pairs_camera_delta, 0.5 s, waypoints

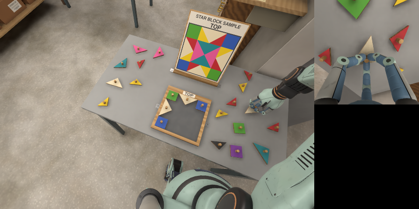R 503 14 717, 0 39 92, -14 -91 39, 8, tips 0 -11 146, 9 5 146, -12 7 146. Base. Head 21 67. Camera 714, 0 -39 -92

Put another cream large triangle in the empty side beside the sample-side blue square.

position x=-91 y=+2 z=-39 rotation rx=+0.0 ry=-7.9 rz=-17.7 grip=-8 thumb thumb_x=+0 thumb_y=+9 thumb_z=-5 index index_x=-13 index_y=-6 index_z=-8 middle middle_x=+13 middle_y=-7 middle_z=-7
